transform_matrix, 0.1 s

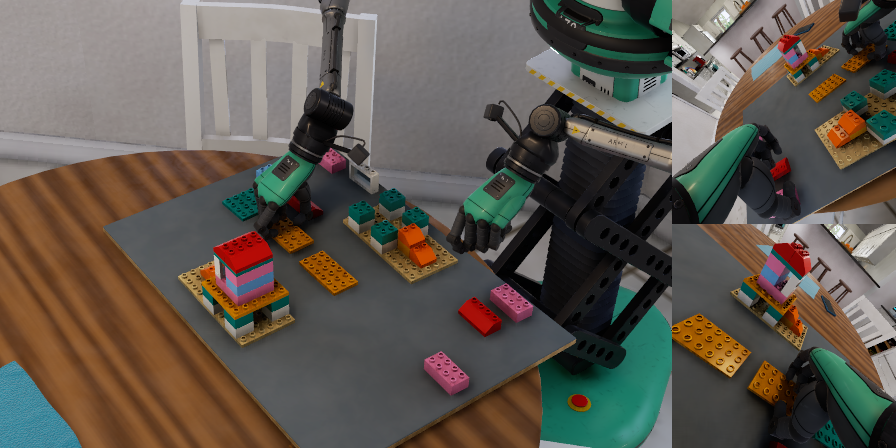R 608 -127 19, 0 0 -100, 100 6 0, 19, tips 17 23 106, 17 70 107, 6 44 69, -10 40 62, -21 40 56. L 434 154 96, 0 0 -100, -100 0 0, 26, tips 16 -18 108, 16 -74 107, 6 -43 74, -10 -40 66, -22 -39 60. Base. Camera 1376 1079 1162, -46 -64 -62, -81 58 1
right matrix: -0.056 0.998 -0.003 0.608 0.998 0.056 -0.002 -0.127 -0.002 -0.003 -1.000 0.019; gripper: 0.019; thumb: 0.017 0.023 0.106; index: 0.017 0.070 0.107; middle: 0.006 0.044 0.069; ring: -0.010 0.040 0.062; little: -0.021 0.040 0.056
left matrix: 0.005 -1.000 -0.001 0.434 -1.000 -0.005 -0.002 0.154 0.002 0.001 -1.000 0.096; gripper: 0.026; thumb: 0.016 -0.018 0.108; index: 0.016 -0.074 0.107; middle: 0.006 -0.043 0.074; ring: -0.010 -0.040 0.066; little: -0.022 -0.039 0.060
base: 0.000 0.000 0.000

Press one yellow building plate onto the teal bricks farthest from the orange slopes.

right matrix: -0.110 0.994 -0.004 0.602 0.994 0.110 0.003 -0.125 0.003 -0.004 -1.000 0.038; gripper: 0.004; thumb: 0.017 0.029 0.104; index: 0.018 0.064 0.105; middle: 0.006 0.044 0.067; ring: -0.010 0.040 0.059; little: -0.020 0.040 0.055
left matrix: 0.005 -1.000 0.000 0.434 -1.000 -0.005 -0.001 0.154 0.001 0.000 -1.000 0.097; gripper: 0.024; thumb: 0.016 -0.020 0.106; index: 0.016 -0.073 0.107; ring: -0.010 -0.041 0.065; little: -0.021 -0.039 0.060
